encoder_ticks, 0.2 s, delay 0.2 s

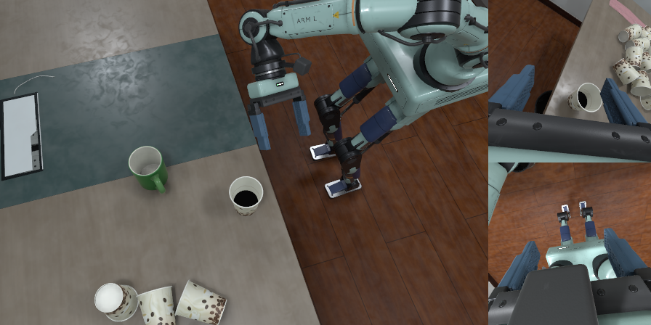R joints -45 19 3 69 -21 101 44, 297 10 1166, 0 0 -100, 0 -100 0, 94. L joints -5 38 17 84 -77 99 -28, 431 265 960, -2 80 -60, 94 22 25, 94. Torso joints 288. Camera 629 630 1662, -13 -42 -90, -96 28 1
1539,2266,2087,2830,1810,3198,2552,94,1995,2475,2242,3008,1172,3169,1730,94,288

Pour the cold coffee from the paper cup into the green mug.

1539,2267,2087,2829,1810,3198,2552,94,1963,2610,2198,2990,1012,3146,1641,94,288
